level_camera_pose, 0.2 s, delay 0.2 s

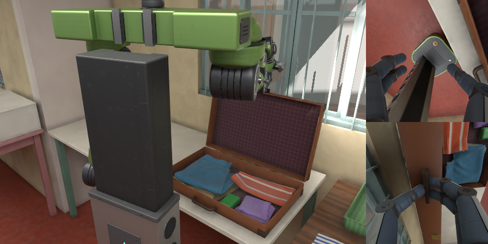R 407 466 1513, -7 100 0, -66 -5 -75, 3, tips 0 -10 142, 12 10 144, -12 10 144. L -140 746 1210, -17 98 -11, 97 18 17, 69, tips 0 44 145, 12 -43 147, -12 -42 146. Base. Camera 1699, -1 39 92, 100 2 0
R602616628493600500434495425003t500500500i500500500m500500500 L465687553483598489597518517069t500500500i500500500m500500500 B500500500

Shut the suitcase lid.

R596615622496600501434498425000t500516492i500487495m500489495 Lm500499500
